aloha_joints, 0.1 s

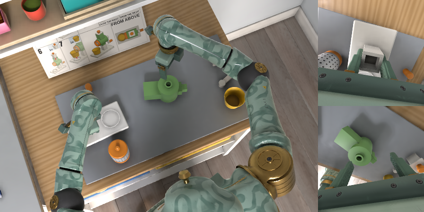R joints 62 39 -54 77 117 -132 53, 506 -300 1022, -14 3 -99, 40 -91 -9, 87. L joints 59 1 -61 61 83 -126 -10, 523 55 957, 4 18 -98, 98 -21 0, 38. Torso joints 438. Base. Camera 109 57 2292, 23 -18 -96, -61 -79 0
[1.038, 0.020, -1.058, 1.073, 1.448, -2.202, -0.167, 0.34, 1.082, 0.683, -0.943, 1.344, 2.041, -2.296, 0.930, 0.79, 0.438, 0.000, 0.000, 0.000]

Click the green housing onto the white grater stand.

[1.037, 0.023, -1.054, 1.079, 1.453, -2.203, -0.166, 0.00, 1.112, 0.470, -0.952, 1.164, 1.941, -2.370, 0.722, 0.79, 0.440, 0.000, 0.000, 0.000]
